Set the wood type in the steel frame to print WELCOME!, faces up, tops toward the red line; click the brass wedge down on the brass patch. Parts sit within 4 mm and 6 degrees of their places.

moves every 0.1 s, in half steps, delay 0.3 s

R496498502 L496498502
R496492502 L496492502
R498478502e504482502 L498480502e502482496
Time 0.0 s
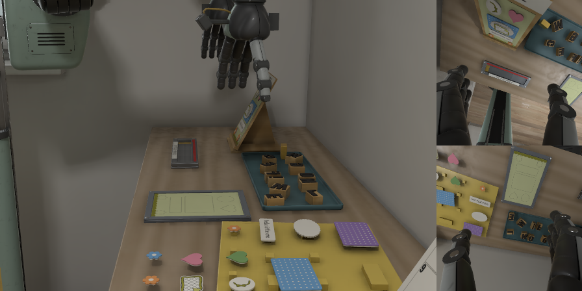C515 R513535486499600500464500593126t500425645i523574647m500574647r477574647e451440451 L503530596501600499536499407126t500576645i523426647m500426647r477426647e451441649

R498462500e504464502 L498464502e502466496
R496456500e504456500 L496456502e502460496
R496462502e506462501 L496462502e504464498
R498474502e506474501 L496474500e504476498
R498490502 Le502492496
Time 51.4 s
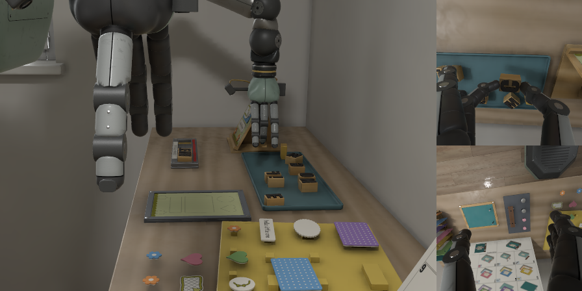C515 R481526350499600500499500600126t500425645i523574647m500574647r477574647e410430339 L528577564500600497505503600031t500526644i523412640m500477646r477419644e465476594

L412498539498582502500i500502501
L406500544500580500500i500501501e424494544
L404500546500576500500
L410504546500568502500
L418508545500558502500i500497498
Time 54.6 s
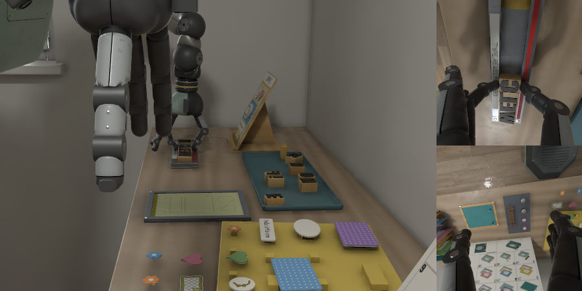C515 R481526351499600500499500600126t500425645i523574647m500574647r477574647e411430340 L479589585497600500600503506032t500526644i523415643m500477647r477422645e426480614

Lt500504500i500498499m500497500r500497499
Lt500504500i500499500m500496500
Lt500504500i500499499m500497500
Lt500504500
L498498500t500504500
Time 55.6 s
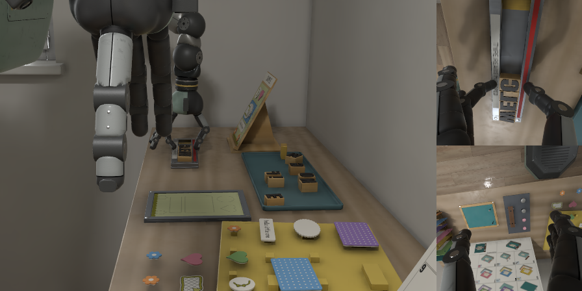C515 R481526351499600500499500600126t500425645i523574647m500574647r477574647e411430340 L479588585497600500600503506045t500534645i523409639m500471647r477415642e425480615

L540458457i500496497r500496497
L557474441i500496496
L568486430i500496496
L575494426500502500500r500498498
L575498428
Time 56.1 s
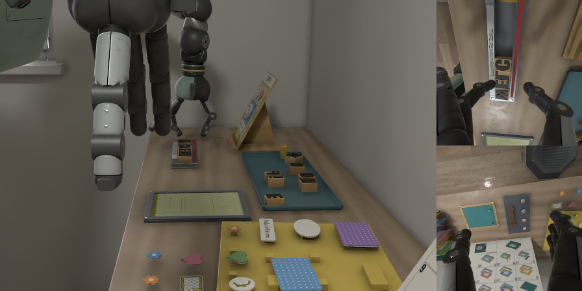C515 R480526351499600500499500600126t500425645i523574647m500574647r477574647e411430340 L486578579497600500600503506046t500533645i523401632m500469647r477399631e429478614

L574498430
L574498434
L578498433r500497497
L582500433e580496429
L582500437500502498500e575496422
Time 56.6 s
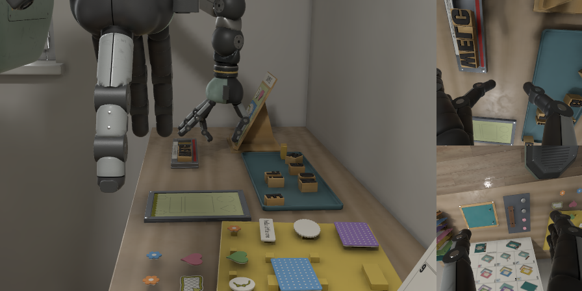C515 R481526351499600500499500600126t500425645i523574647m500574647r477574647e410430340 L506577559496600500600504505046t500533645i523398629m500469647r477399631e454475602

L582498439
L584498439
L581498443
L579500449500502500500
L570502456
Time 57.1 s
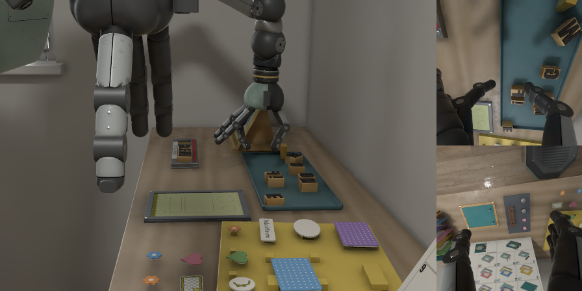C515 R481526350499600500499500600126t500425645i523574647m500574647r477574647e410430340 L529577542497600500600503504046t500533645i523397629m500469647r477399631e475474583

L561506463
L549510472
L532514483
L515516491
L504514498
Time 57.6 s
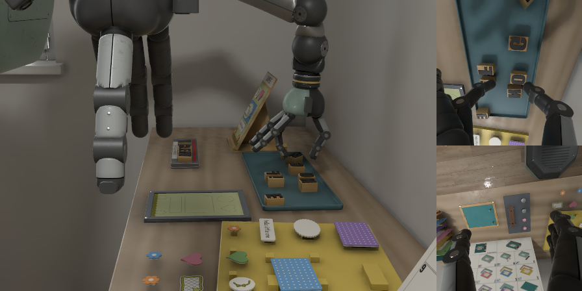C515 R481526350499600500499500600126t500425645i523574647m500574647r477574647e410430340 L549578529496600500600504503046t500533645i523397629m500469647r477399631e488478559

L500508502
hold
hold
hold
hold
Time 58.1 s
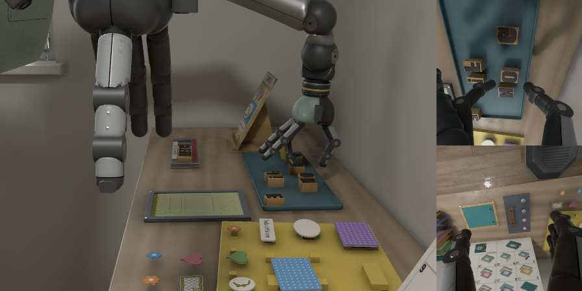C515 R481526350499600500499500600126t500425645i523574647m500574647r477574647e410430340 L552581527496600500600504503046t500533645i523397629m500469647r477399631e490481551

hold
L496500504
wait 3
L498508502
L498518502500502500500
L498526502
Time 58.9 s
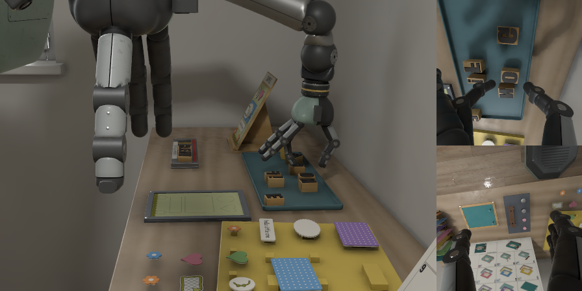C515 R481526350499600500499500600126t500425645i523574647m500574647r477574647e410430340 L552582527496600500600504503046t500533645i523397629m500469647r477399631e490481551

L498526502t500498500m500502500r500498498
L498522502t500495500m500505500
L496518502
L496510502t500495500m500505500
L498504502t500495500m500505500
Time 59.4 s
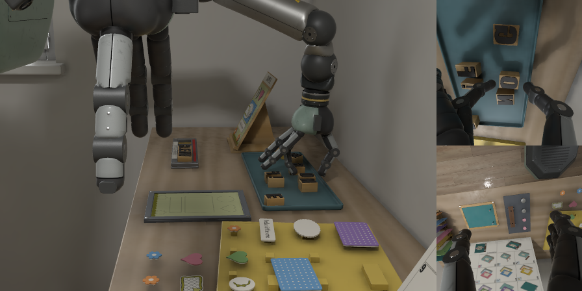C515 R481526350499600500499500600126t500425645i523574647m500574647r477574647e410430340 L552587527496600500600504502044t500532645i523397629m500470647r477400631e491485550

Lt500495500
Lt500498500i500501501m500504499r500498498
L496494502t500497499i500504504m500507498r500501501
L496486502t500497499i500506505r500503502
L498474502t500495499i500506505m500508498r500504503
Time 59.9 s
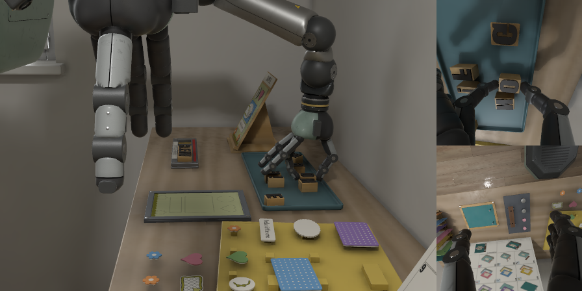C515 R481526350499600500499500600126t500425645i523574647m500574647r477574647e410430340 L552590527496600500600504502033t500527645i523397629m500476647r477400632e491486549

L498466502i500506505
L498462502i500506505r500506504
L496464502i500506504r500506504
L498474502i500502501r500506504
L498484502r500505503
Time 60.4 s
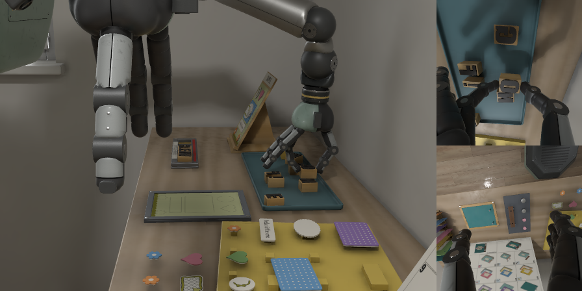C515 R481526350499600500499500600126t500425645i523574647m500574647r477574647e410430340 L552584527497600500600503502032t500526645i523404635m500477647r477404635e490484550

Li500502501
Li500505503r500503502
hold
L496498502
hold
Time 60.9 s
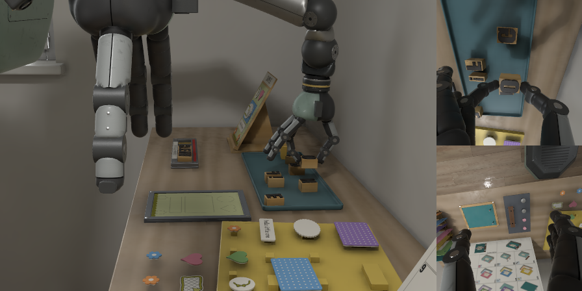C515 R481526350499600500499500600126t500425645i523574647m500574647r477574647e410430340 L552579527496600500600504502032t500526645i523409638m500477647r477412640e490480552

L496496504t500494498i500501501m500509498
L487492507t500492498i500504502m500511497r500503502
L475488512i500506503m500512497r500504502
L456488522t500492498r500504502
L439490533i500505503r500503502e474482570
L422494545i500504502r500504502e462482589
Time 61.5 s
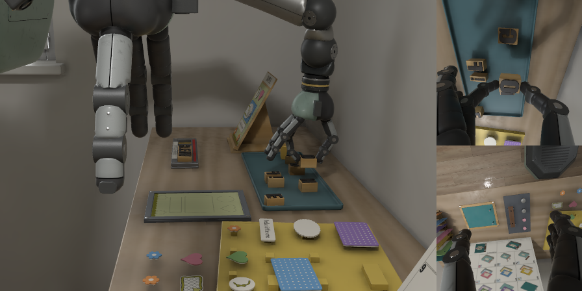C515 R481526350499600500499500600126t500425645i523574647m500574647r477574647e410430340 L552579527496600500600504502032t500526645i523413641m500477647r477414641e490479553

L409496554e452488594
L406498560i500503501r500501500e443494595
L406498564498498500500r500501500e438494585
L408500566r500502500
L412498569500498502500
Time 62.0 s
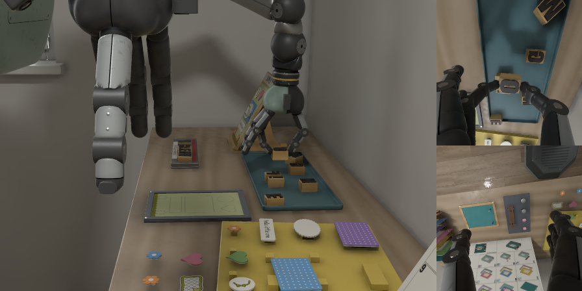C515 R481526350499600500499500600126t500425645i523574647m500574647r477574647e410431340 L535577537497600500600503502031t500526645i523421645m500477647r477420644e481475574

L414500571
L417500575
L419498579
L423498580500498500500
L427500582
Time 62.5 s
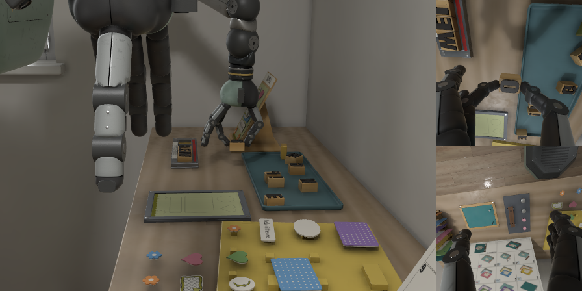C515 R481526350499600500499500600126t500425645i523574647m500574647r477574647e410430340 L511577554497600500600503504031t500526645i523423645m500477647r477423645e462474597

L428500584
L435502581
L443506575500498502500
L452512568
L463518553
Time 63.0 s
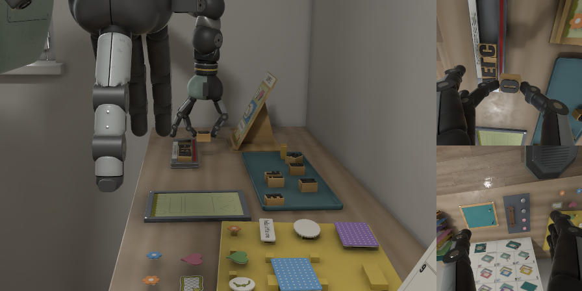C515 R480526351499600500499500600126t500425645i523574647m500574647r477574647e410430340 L492577574497600500600503504031t500526645i523423645m500477647r477423645e435477612

L477526534
L488530517
L495526508
L498516500
L498508498
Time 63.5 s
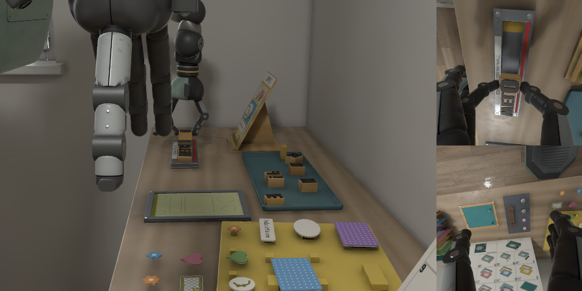C515 R480526351499600500499500600126t500425645i523574647m500574647r477574647e411430340 L479581592496600500600504505031t500526645i523423645m500477647r477423645e419481616

L498504500
L498502500
hold
hold
hold
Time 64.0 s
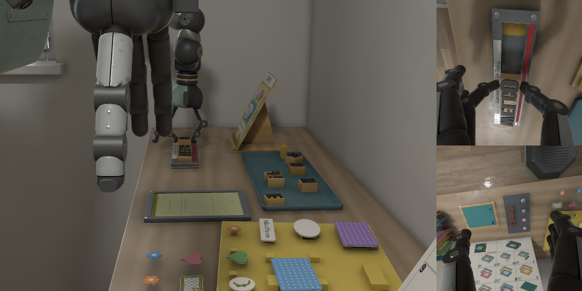C515 R481526351499600500499500600126t500425645i523574647m500574647r477574647e411430340 L479586593496600500600504505031t500526645i523423645m500477647r477423645e420481616

hold
hold
L500498498
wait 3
L498500498
L496504498500498498500
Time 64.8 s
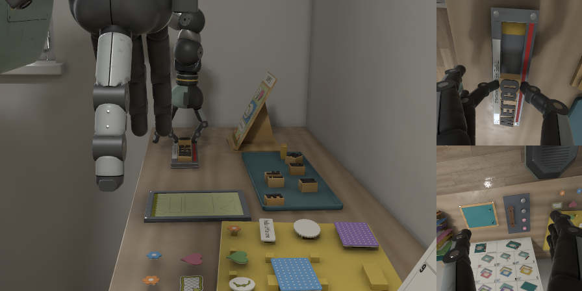C515 R481526351499600500499500600126t500425645i523574647m500574647r477574647e411430340 L479586593496600500600504505031t500526645i523423645m500477647r477423645e421481616

L496506498
L496508498
L498508496
L498506496
L498504496
L498504498
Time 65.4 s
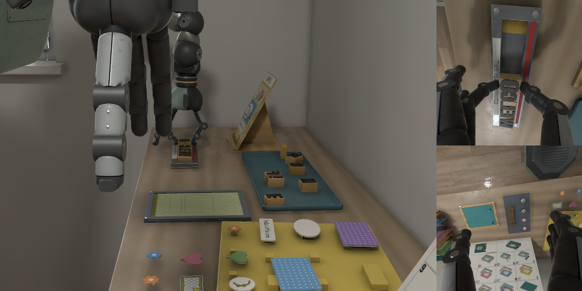C515 R480526351499600500499500600126t500425645i523574647m500574647r477574647e411430340 L479588593497600500600503506031t500526645i523423645m500477647r477423645e421482616

hold
hold
hold
Lt500496499m500506499
Lt500501500m500501500
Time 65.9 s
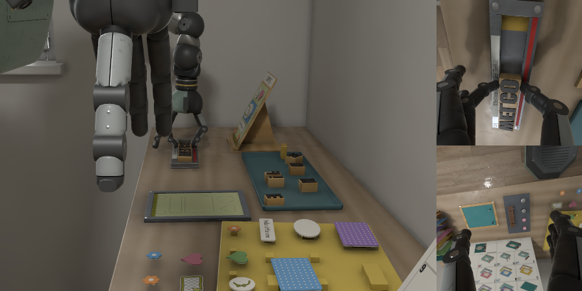C515 R481526351499600500499500600126t500425645i523574647m500574647r477574647e411430340 L479589592497600500600503506031t500526645i523423645m500477647r477423645e422482615

Lm500499500
Lt500501500
Lt500501500m500499500
Lt500502500i500498499m500499500r500498499
Lt500505500i500497499m500495500r500497499
Lt500505500
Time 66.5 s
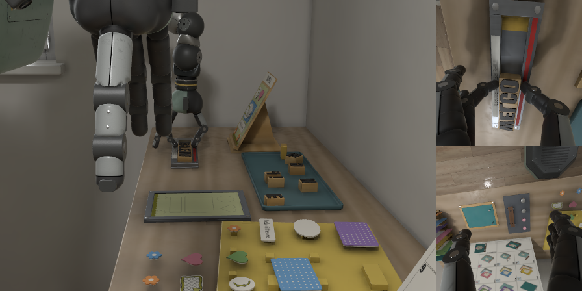C515 R481526351499600500499500600126t500425645i523574647m500574647r477574647e411430340 L479589592497600500600503506034t500527645i523423645m500475647r477423645e421482615

Lt500503500i500498499m500497500
hold
L498494500t500502500i500492496m500498499r500493496
L498486500i500487492r500486492
L500472498t500501500i500486492r500484490
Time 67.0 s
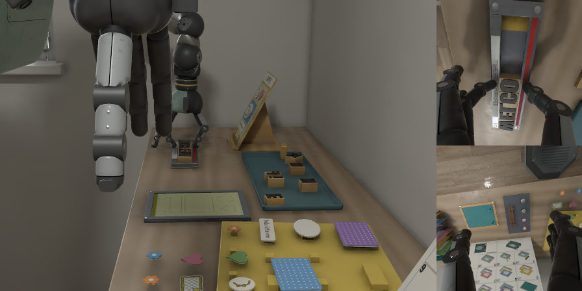C515 R481526351499600500499500600126t500425645i523574647m500574647r477574647e411430340 L479589592497600500600503506043t500532645i523420644m500471647r477419644e421482615

L503460494500498500500i500487491m500499500r500486490
L512454479500494500500i500490492r500491493
L528458458500488500500i500494495r500494495
L545468440500482502500r500496497e567480486
L560480429500476502500e591480474
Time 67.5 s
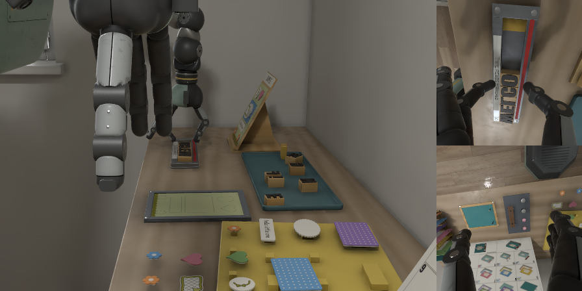C515 R481526351499600500499500600126t500425645i523574647m500574647r477574647e411430340 L479584591497600500600503507046t500533645i523404635m500469646r477404635e420481616

L573490428502472500500i500497497e599482468
L576496432500470500500e598490458
L583498441500470500500e594494456
L587500451500470498500i500497497e589498448
L594498460500468498500e585498443
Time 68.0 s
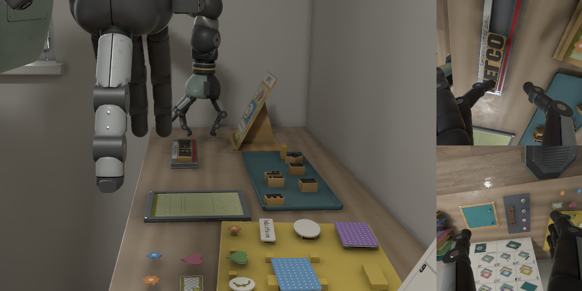C515 R481526351499600500499500600126t500425645i523574647m500574647r477574647e411430340 L493577576496600500597504525046t500533645i523399630m500469647r477397629e438477611

L599498472500468498500e579498441
L602498485500470498500
L603500495500470498500
L598500505500472500500
L589500512500476498500
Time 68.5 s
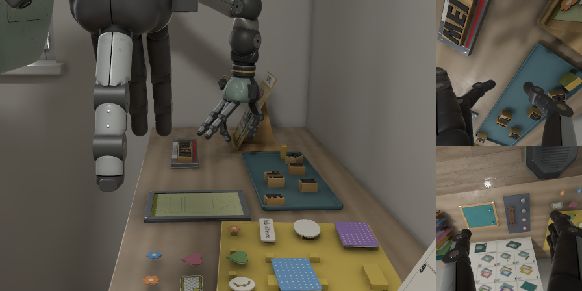C515 R481526351499600500499500600126t500425645i523574647m500574647r477574647e410430340 L518577564497600498585504552046t500533645i523400632m500469647r477397629e461476597

L577504517500478498500
L563506518500482498500
L547510516500488498500
L529514511502494498500
L513514507502496498500
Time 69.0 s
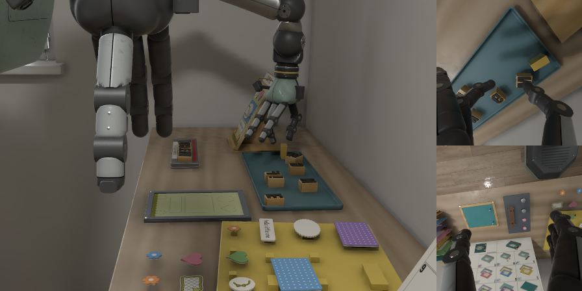C515 R481526350499600500499500600126t500425645i523574647m500574647r477574647e410430340 L543577565497600497570504571046t500533645i523400632m500469647r477397629e477479579

L502510504
L498506502
hold
hold
hold
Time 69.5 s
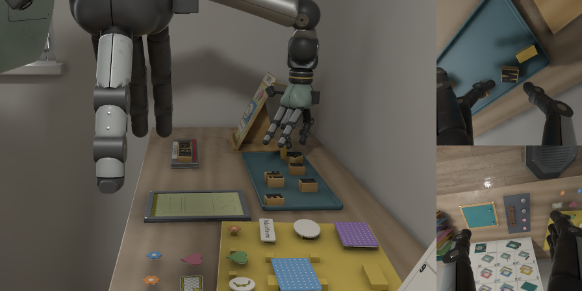C515 R481526350499600500499500600126t500425645i523574647m500574647r477574647e410430339 L551581567498600497565504576046t500533645i523400632m500469647r477397629e483483570

hold
L496498502
L496498504
hold
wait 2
L496508500
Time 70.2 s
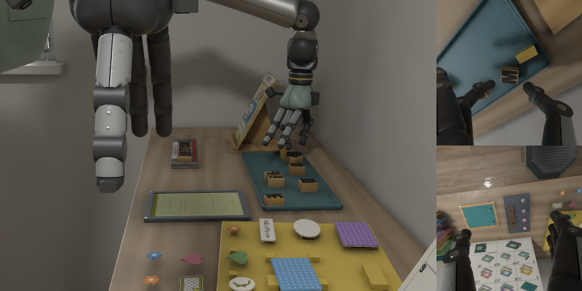C515 R481526350499600500499500600126t500425645i523574647m500574647r477574647e410430340 L551581567498600498565503576046t500533645i523400632m500469647r477397629e483483570

L494518497
L496526498
L498528500t500498500i500497498m500502500
L496524500t500495500m500505500
L496518502
L498510500t500495500m500505500
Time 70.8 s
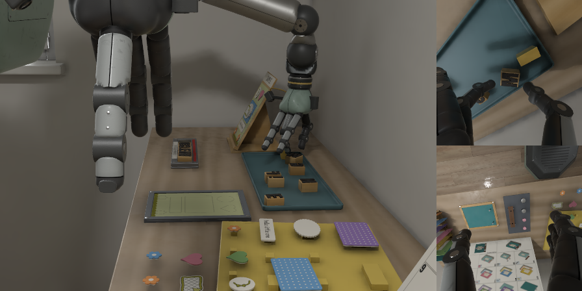C515 R481526350499600500499500600126t500425645i523574647m500574647r477574647e410430340 L551585567498600498565503576046t500533645i523400632m500469647r477397629e483485570

L498504500t500495500m500505500
Lt500499500m500501500
L496498502t500496499i500502501m500506499r500502502
L496492502t500493498i500506505m500510497r500506505
L498486502t500492498i500506505m500512497
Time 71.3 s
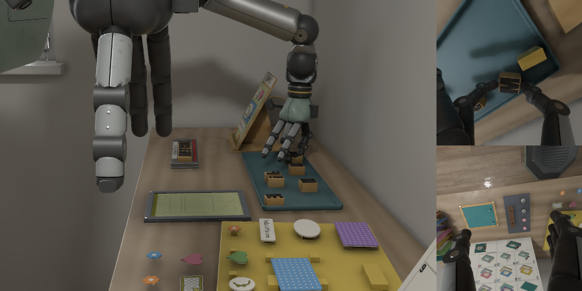C515 R481526350499600500499500600126t500425645i523574647m500574647r477574647e410430340 L551589567498600498565503576034t500527645i523398629m500475647r477397629e484488568

L498474500t500492498i500506505r500506505
L496466500i500506505r500506505
L496462502i500507505r500506505
L496464502i500507504m500511497r500507505
L498474500i500507504
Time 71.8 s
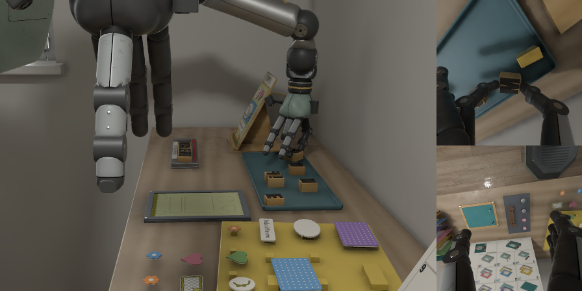C515 R481526350499600500499500600126t500425645i523574647m500574647r477574647e410430340 L551586567498600498565503576031t500526645i523404635m500477646r477403634e483487569

L496484500i500507504
Li500507504r500503501
Li500507504r500503502
Li500507503r500504502
Lr500505503
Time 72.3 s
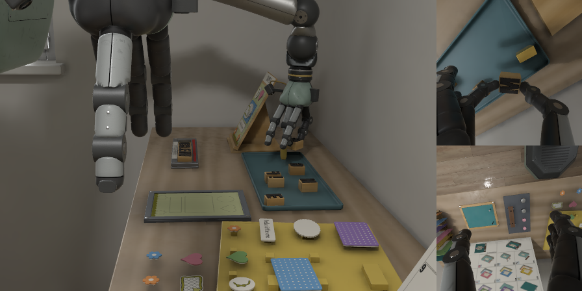C515 R481526350499600500499500600126t500425645i523574647m500574647r477574647e410430340 L551579567498600498565503576031t500526645i523414641m500477646r477411640e482482571

L496498502r500503501
L486494501500496500500r500503501
L472490502500490500500
L452490502498482500500r500504502
L432490502498474500500e454486568
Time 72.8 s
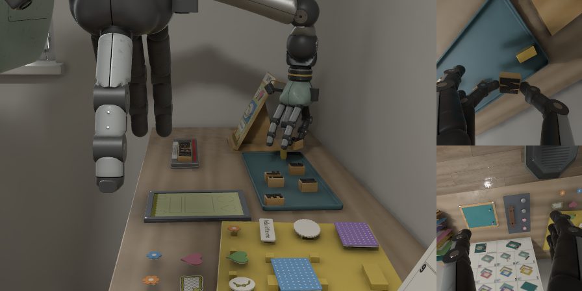C515 R481526350499600500499500600126t500425645i523574647m500574647r477574647e410430340 L550579567498600498565503576031t500526645i523422645m500477646r477417643e482482572

L411492506500466500500e439482577
Re506500503 L399494507500458500500e431484576
L391496507500452502500e427496576
L393496507500450502500e424502568
L393500511500446502500e420506561
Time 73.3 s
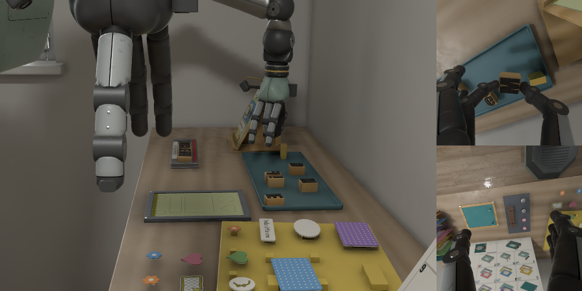C515 R480526351499600500499500600126t500425645i523574647m500574647r477574647e410430339 L534577568499600497545503589031t500526645i523422645m500477646r477421645e471478588

L392498515500442500500e415508555
L394496521500436500500
L395500525500432502500
L401500532500426502500
L411498536500422500500
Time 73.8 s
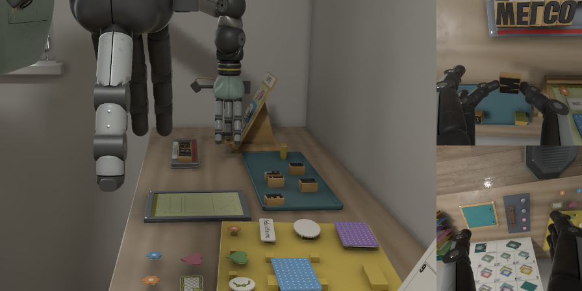C515 R481525351499600500499500600126t500425645i523574647m500574647r477574647e410431340 L505576570501600497496503600031t500526645i523422645m500477646r477421645e448479606

L422500541500420500500
L438500545500422502500
L453498552500420502500
L469500556500422502500
L483502557500426500500
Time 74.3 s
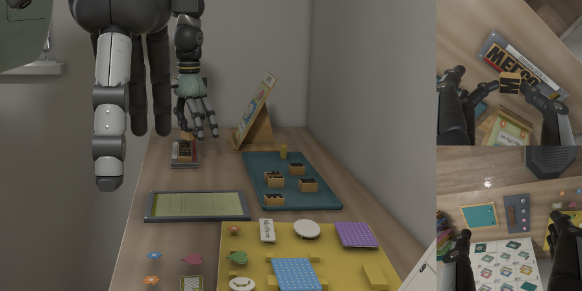C515 R480526351499600500499500600126t500425645i523574647m500574647r477574647e411430340 L482577580503600498432504573031t500526645i523422645m500477646r477421645e422481615

L495506556502432500500
L505514553502440500500
L512522545500450500500
L510528529500468500500
L503530514502486500500
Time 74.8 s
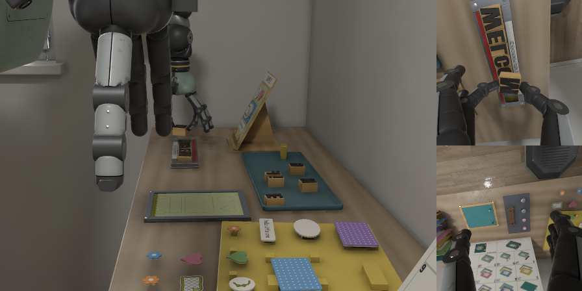C515 R480526351499600500499500600126t500425645i523574647m500574647r477574647e411430340 L476577593503600499402503520031t500526645i523422645m500477646r477421645e410481617

L499524506502494500500
L498516500
L498508498
L498504498500502498500
hold
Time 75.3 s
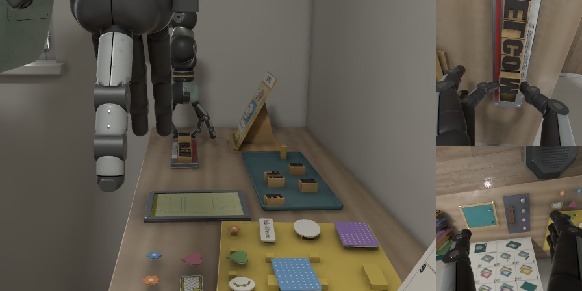C515 R481526351499600500499500600126t500425645i523574647m500574647r477574647e411430340 L478585601502600500400502492031t500526645i523422645m500477646r477421645e412482617

L498498500
hold
hold
hold
hold
hold
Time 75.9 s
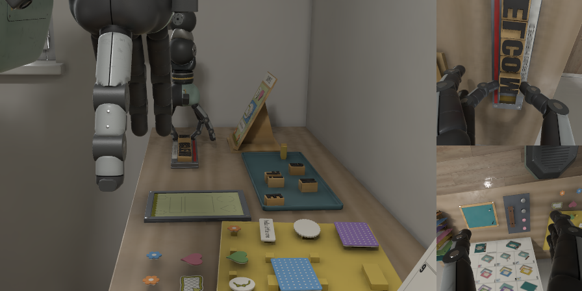C515 R481526351499600500499500600126t500425645i523574647m500574647r477574647e411430340 L478586601503600500400503493031t500526645i523422645m500477646r477421645e412482616

L500498498
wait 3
L496502500
L496504500
L498506498
L498508498
L498508498
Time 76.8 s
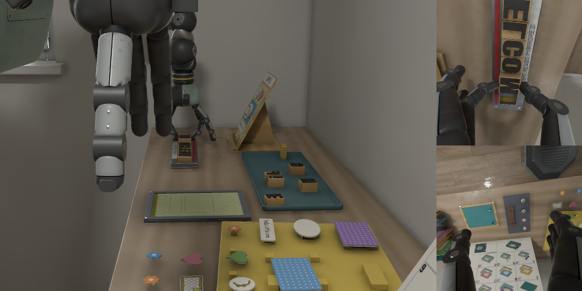C515 R481526351499600500499500600126t500425645i523574647m500574647r477574647e411430340 L479586601503600500400503493031t500526645i523422645m500477646r477421645e413482616

L498508498
L498506498
hold
L498500498
hold
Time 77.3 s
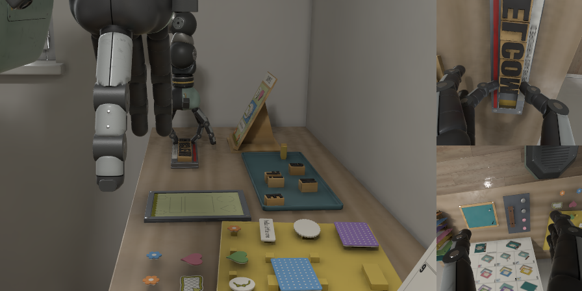C515 R481526351499600500499500600126t500425645i523574647m500574647r477574647e411430340 L479589600503600500400503493031t500526645i523422645m500477646r477421645e414482616

hold
L498498500
hold
Lt500496499m500506498
Lt500501500m500501500
Lm500499500
Lt500501500
Lt500501500m500499500
Lt500501500i500498499m500499500r500498499
